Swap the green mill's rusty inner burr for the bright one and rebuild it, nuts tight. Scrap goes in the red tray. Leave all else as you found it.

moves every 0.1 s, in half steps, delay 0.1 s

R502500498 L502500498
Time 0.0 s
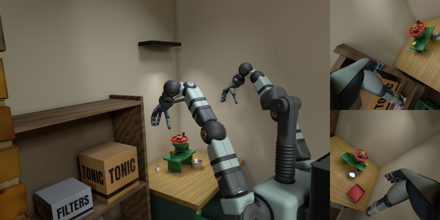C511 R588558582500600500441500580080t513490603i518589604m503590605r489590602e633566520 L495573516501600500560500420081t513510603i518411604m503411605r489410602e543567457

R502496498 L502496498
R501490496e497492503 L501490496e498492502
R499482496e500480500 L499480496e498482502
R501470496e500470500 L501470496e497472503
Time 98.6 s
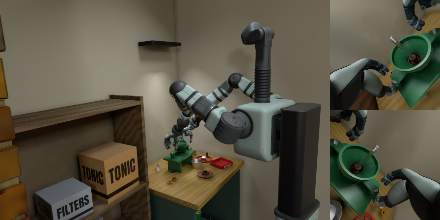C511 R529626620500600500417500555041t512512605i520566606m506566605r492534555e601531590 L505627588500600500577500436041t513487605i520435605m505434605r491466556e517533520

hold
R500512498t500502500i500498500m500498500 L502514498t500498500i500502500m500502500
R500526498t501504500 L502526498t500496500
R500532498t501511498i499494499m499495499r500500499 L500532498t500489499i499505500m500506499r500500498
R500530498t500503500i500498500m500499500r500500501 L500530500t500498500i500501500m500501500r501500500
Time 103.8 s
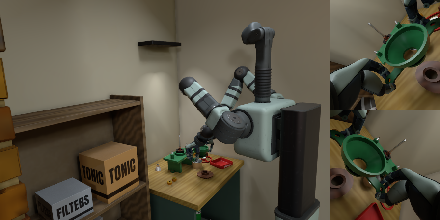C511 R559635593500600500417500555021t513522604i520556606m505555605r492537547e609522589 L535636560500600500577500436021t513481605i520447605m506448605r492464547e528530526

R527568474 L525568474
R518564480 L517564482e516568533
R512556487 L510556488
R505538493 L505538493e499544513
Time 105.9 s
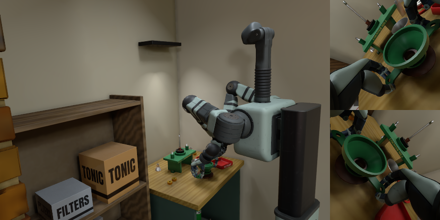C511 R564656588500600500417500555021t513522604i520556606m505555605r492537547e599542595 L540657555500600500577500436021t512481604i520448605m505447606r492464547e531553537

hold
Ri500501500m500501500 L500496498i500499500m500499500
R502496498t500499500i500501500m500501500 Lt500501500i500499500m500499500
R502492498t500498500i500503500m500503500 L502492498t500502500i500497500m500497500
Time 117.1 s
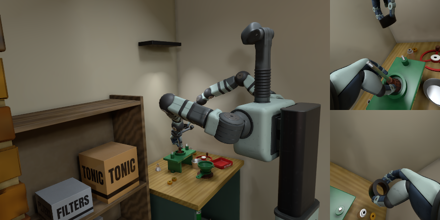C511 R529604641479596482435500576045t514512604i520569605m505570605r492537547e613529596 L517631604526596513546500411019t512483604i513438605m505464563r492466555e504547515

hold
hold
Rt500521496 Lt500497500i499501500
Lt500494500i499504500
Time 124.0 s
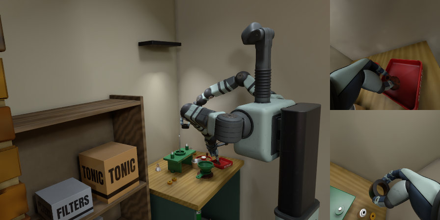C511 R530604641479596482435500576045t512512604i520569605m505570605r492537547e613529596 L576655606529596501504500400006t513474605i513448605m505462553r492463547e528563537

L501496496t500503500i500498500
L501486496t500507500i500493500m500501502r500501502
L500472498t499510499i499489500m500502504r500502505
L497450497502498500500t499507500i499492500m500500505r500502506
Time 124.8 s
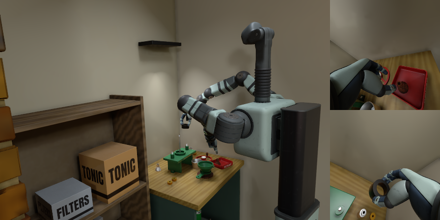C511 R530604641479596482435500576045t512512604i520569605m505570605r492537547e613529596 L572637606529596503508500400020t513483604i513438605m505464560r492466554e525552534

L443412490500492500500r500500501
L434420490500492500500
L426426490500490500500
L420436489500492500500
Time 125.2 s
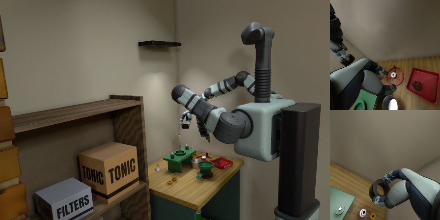C511 R530604641479596482435500576045t512512604i520569605m505570605r492537547e613529596 L559618604528596505515500401020t513483604i513439605m505463562r492466555e519538525

L413444488500492500500
L407452488500492500500
L403460488500492500500
L401470489500492500500e467504462
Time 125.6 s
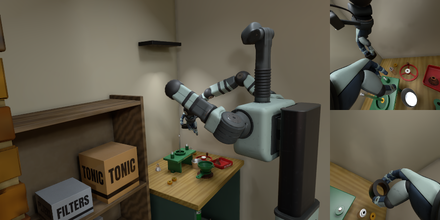C511 R530604641479596482435500576045t512512604i520569605m505570605r492537547e613529596 L539607602528596506521500402020t513483604i513439605m505463562r492466555e511532514

L401478487500492500500
L399492487500490500500
L397502488500490500500
L401516489500492500500
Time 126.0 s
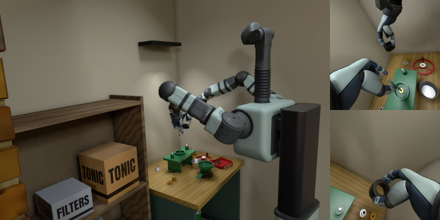C511 R529603641479596482435500576045t512512604i520569605m505570605r492537547e613529596 L517604600528596508527500404020t513483604i513439605m505463562r492466555e505532506

L405528488500492500500
L413544488500492500500
L418558491500492500500
L431572493500492500500
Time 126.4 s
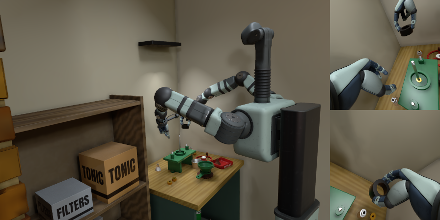C511 R529603641479596482435500576045t512512604i520569605m505570605r492537547e613529596 L496612598528596510533500406020t513483604i513439605m505463562r492466555e500538503

L443582494500492500500
L456590493500490500500
L468592495502492502500
L481590496502492502500
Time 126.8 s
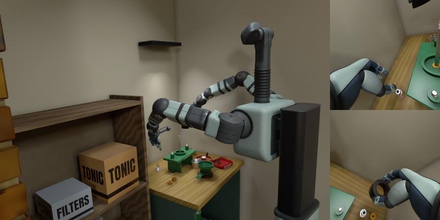C511 R529604641479596482435500576045t512512604i520569605m505570605r492537547e613529596 L483631597527596511539499408020t513483604i513439605m505463562r492466555e497551506

L489584498500492500500
L496566499500494500500
Rt503522496i499487499m499493500 L500544498
L502522498500498502500
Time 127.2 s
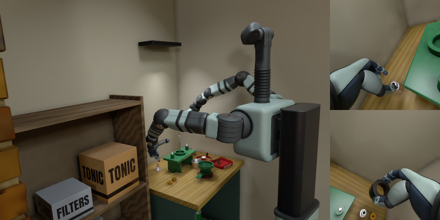C511 R529604641479596482435500576045t512512604i520569605m505570605r492537547e613529596 L481648597527596512543500410020t513483604i513439605m505463562r492466555e497563510

hold
hold
hold
Re492506502 L503508495e500518500
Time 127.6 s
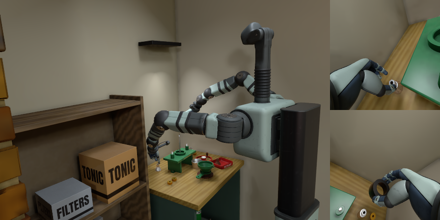C511 R529603641479596482435500576045t513512604i520569606m504570606r492537547e613529596 L481650597526596513544500410020t513483604i513439605m505463562r492466555e497565510

L503518493
L503522493
Rt501521495i499485498m500492498 L503520495
L503510495
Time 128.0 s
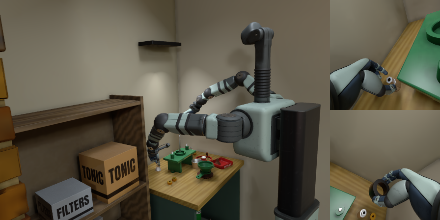C511 R529603641479596482435500576045t513512604i520569606m504570606r492537547e613529596 L481654596526596512544500410020t513483604i513439605m505463562r492466555e497568510

hold
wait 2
Lt500498500
Lt500495500i500504500
hold
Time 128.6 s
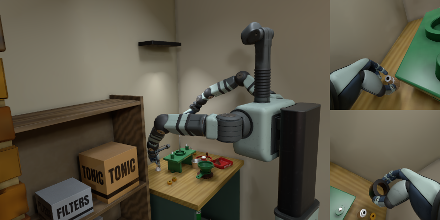C511 R529603641479596482435500576045t513512604i520569606m504570605r492537547e613529596 L481655596526596513544500410019t513483604i513439605m505463562r492466555e497569510

L502498498t500495500
Lt500496500i500504500
Lt500496500
Lt500496500i500504500
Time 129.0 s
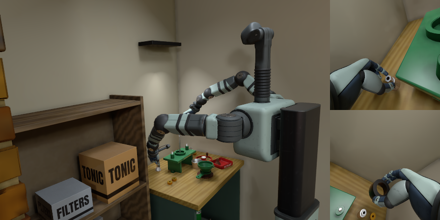C511 R529603641479596482435500576045t513512604i520569606m504570605r492537547e613529596 L481655596526596513544500410012t513477604i513443605m505463562r492466555e497569510

Lt500496500i500504500
Lt500496500i500504500
Lt499496500i500504500
Lt500496499i500504499
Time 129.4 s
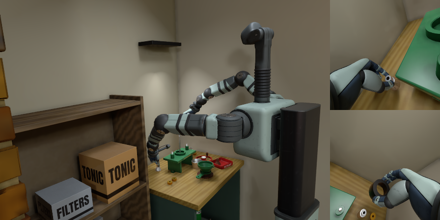C511 R529603641479596482435500576045t513512604i520569606m504570605r492537547e613529596 L481655596526596513544500410005t513473605i513447605m505463562r492466555e497569510

Lt501486495i502513495m500500498r500500498
Lt503477490i504522490m500500497
Lt503475489i505524489r500500497
Lt503475489i504524489m500500497
Lm500500497r500500498
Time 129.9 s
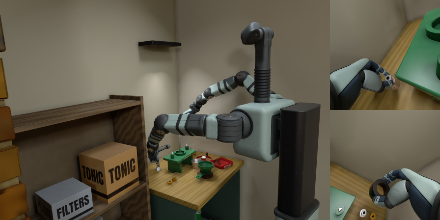C511 R529604641479596482435500576045t513512604i520569606m504570605r492537547e613529596 L481655596526596512544500410002t513471604i513448605m505463560r492466553e497569510

Lr500500498
Lm500500497r500500498
L502496498
L502486498m500500498r500500498
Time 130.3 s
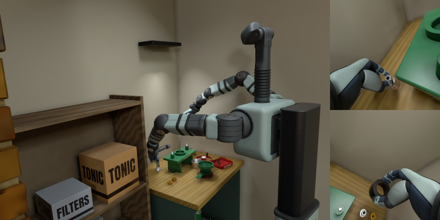C511 R529604641479596482435500576045t513512604i520569606m504570605r492537547e613529596 L481655596526596512544500410003t513471604i514449605m505463556r492466551e497569510

Rt500521496i499486498m501493499 L502472498m500500498r500500498
L506450499
L510430498
L516414500m500499499r500499499
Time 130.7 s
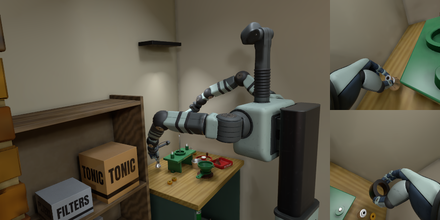C511 R529604641479596482435500576045t511512604i520569606m505570605r492537547e613529596 L481647596526596513544500410002t513471604i514448605m506463554r492466549e496565509

L525404503500502500500
Rt504521496 L536402504
L544404505500502500500
L549410508t504476489m500500499r500499499
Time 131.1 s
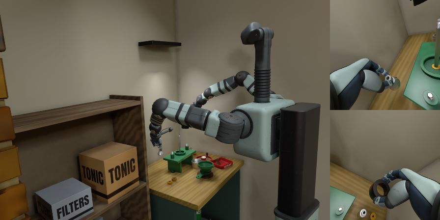C511 R529603641479596482435500576045t511512604i521569606m506570605r492537547e613529596 L487627597526596513543500410003t513471604i514448605m506462553r492465548e497550505

L553412509500502500500e516454499
L559416510
L566420510
L572426513500502500500
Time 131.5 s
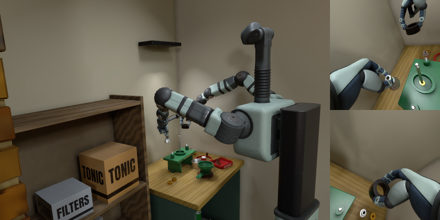C511 R529604641479596482435500576045t512512604i521569606m506570605r492537547e613529596 L499609600526596513542500409003t513471604i514448605m506462552r492464547e500539504

L572436513
L568464512
L557492510500502500500
L532506505
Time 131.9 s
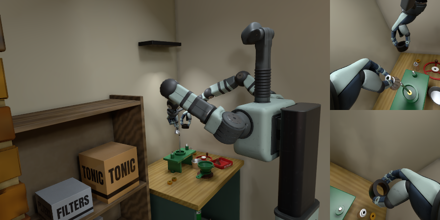C511 R530603641479596482435500576045t512512604i521569606m506570605r492537547e613529596 L514598603526596512541500409003t513471604i514448605m506462552r492464547e506530506

Rt504522496 L508508500
hold
L501500496
hold
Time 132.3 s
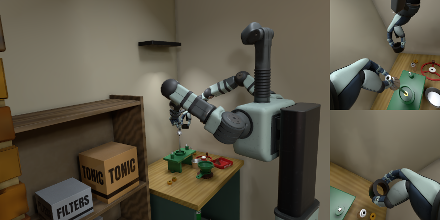C511 R529604641479596482435500576045t513512604i521569606m506570605r492537547e613529596 L517600604527596512541500409003t513471604i514448605m506462552r492464547e507530508

L502498498
hold
L500502498
L498504498
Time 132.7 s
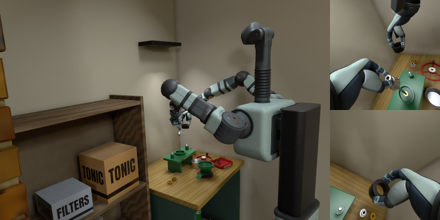C511 R530603641479596482435500576045t513512604i521569606m506570605r492537547e613529596 L517600604527596512541500409003t513471604i514448605m506462552r492464547e507530508

L497506497t505476489r500499500
L501510496
L501512496
L502510498
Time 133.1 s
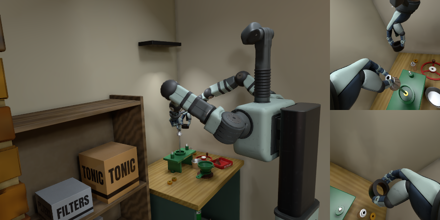C511 R529604641479596482435500576045t513512604i521569606m506570605r492537547e613529596 L516602604527596512541500409003t515471604i514448605m506462552r492464547e507531508

hold
hold
L502498498
hold
